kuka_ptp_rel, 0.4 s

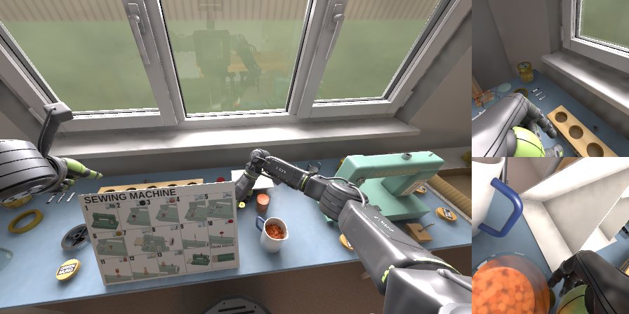R joints 58 19 -70 58 -82 83 84, 477 -77 15, 0 0 -100, -58 81 0, 22, tips 15 21 124, 15 73 125, 6 43 75, -10 40 66, -22 40 59. L joints 79 73 -61 140 53 -110 133, 419 324 322, 48 -17 -86, -34 -94 0, 2, tips 15 -34 124, 16 -60 125, 7 -43 74, -10 -40 66, -21 -39 59. Torso joints 421. Base. Camera 105 -8 636, 73 -8 -68, -11 -99 0

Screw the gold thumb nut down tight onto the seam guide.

R: GRIP(8.9)
R: SET_thumb({thumb_x 0.1, thumb_y 7.0, thumb_z 0.1})
R: SET_index({index_x 0.2, index_y -5.5, index_z 0.1})
